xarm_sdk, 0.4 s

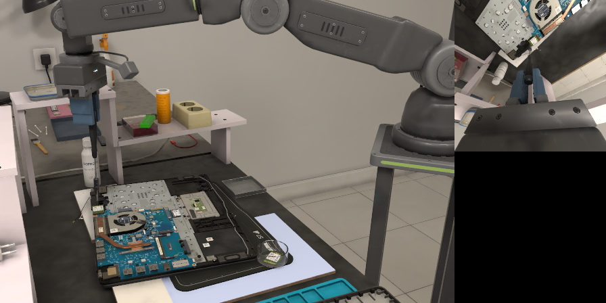R 600 189 209, 0 0 -100, -18 98 0, 13. Camera 42 901 477, 34 -87 -36, -93 -36 0
arm.set_servo_cartesian([600.3, 188.8, 209.4, 180.0, -0.1, -169.6])
arm.set_gripper_position(114)

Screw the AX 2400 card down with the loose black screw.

arm.set_servo_cartesian([601.1, 186.8, 204.4, 179.6, 0.2, -212.6])
arm.set_gripper_position(61)
